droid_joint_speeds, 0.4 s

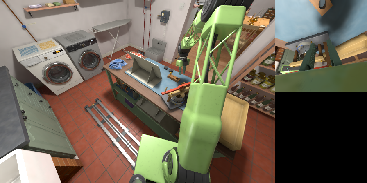R joints -1 42 97 -15 60 -22, 816 -42 165, -31 -24 -92, 55 -83 2, 34. Torso joints 671. Base. Camera 14 213 766, 61 15 -78, 24 -97 0

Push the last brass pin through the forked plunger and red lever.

[0.02, -0.05, 0.11, 0.37, -0.68, -0.19, 0.68, 0.000, 0.000, 0.000, 0.000]
